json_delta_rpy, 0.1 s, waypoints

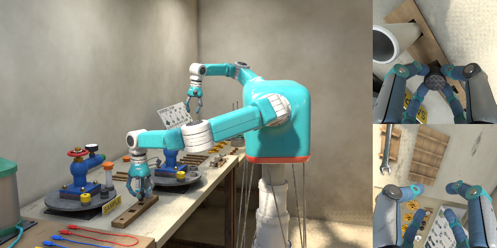R 386 -377 274, 14 0 -99, 75 -66 10, 46, tips 0 -30 123, 30 0 123, 0 30 123, -30 0 123. L 523 303 60, 0 0 -100, -100 -1 0, 28, tips 0 20 122, 20 0 121, 0 -21 121, -21 0 121. Base. Camera 177 1732 605, 11 -98 -19, -99 -11 -2

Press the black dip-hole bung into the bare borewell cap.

{"right": {"position": {"x": 0.4, "y": 0.0, "z": -0.5}, "grip": 0.37, "thumb": {"thumb_x": 0.0, "thumb_y": -0.6, "thumb_z": 0.4}, "index": {"index_x": -0.1, "index_y": 0.0, "index_z": 0.1}, "middle": {"middle_x": 0.0, "middle_y": 0.7, "middle_z": 0.0}, "ring": {"ring_x": -0.3, "ring_y": 0.0, "ring_z": 0.3}}, "left": {"position": {"x": 0.0, "y": 0.1, "z": 1.3}, "grip": 0.10, "thumb": {"thumb_x": 0.0, "thumb_y": -7.5, "thumb_z": -3.0}, "index": {"index_x": -11.6, "index_y": 0.0, "index_z": -5.6}, "middle": {"middle_x": 0.0, "middle_y": 10.6, "middle_z": -4.5}, "ring": {"ring_x": 12.6, "ring_y": 0.0, "ring_z": -5.5}}, "base": {"forward": 0.0, "left": -0.1, "turn_left": 0.1}}
